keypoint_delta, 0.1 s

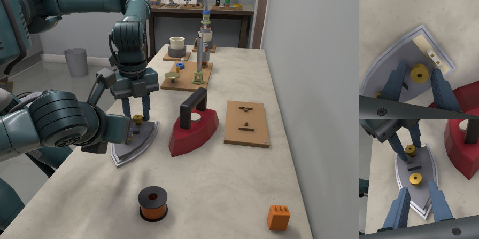R -127 315 475, 17 61 77, 98 0 -22, 29. L -109 358 609, 1 100 0, 89 -1 45, 38. Base. Camera 401, 0 51 86, 100 0 0

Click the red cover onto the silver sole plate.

R519457515482509499531511479 L500490500500500501500500499 B500500500
